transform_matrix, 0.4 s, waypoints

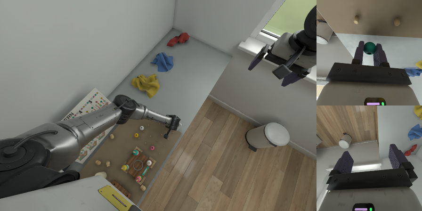R 611 -110 1448, 0 0 -100, 0 100 0, 94. L 477 68 862, 31 -6 -95, 17 99 0, 28. Base. Camera 207 32 1790, 31 21 -92, 56 -83 0
right matrix: -1.000 0.000 0.001 0.611 0.000 1.000 0.000 -0.110 -0.001 0.000 -1.000 1.448; gripper: 0.094
left matrix: -0.935 0.172 0.310 0.477 0.163 0.985 -0.056 0.068 -0.314 -0.001 -0.949 0.862; gripper: 0.028
base: 0.000 0.000 0.000

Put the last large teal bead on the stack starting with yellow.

left matrix: -0.936 0.173 0.308 0.356 0.164 0.985 -0.057 0.069 -0.313 -0.002 -0.950 0.944; gripper: 0.021
